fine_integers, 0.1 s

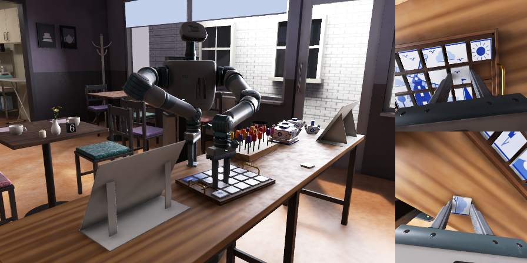R 376 -95 757, 0 0 -100, 81 -59 0, 51. L 707 -83 769, -1 1 -100, 35 -94 -1, 51. Base. Camera 1804 -591 1276, -91 33 -23, 34 94 1
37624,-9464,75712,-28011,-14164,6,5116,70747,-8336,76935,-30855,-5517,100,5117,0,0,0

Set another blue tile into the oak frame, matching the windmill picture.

37689,-9488,75665,-28019,-14172,24,4215,70909,-8271,76709,-30885,-5665,-54,6617,-10,7,-3
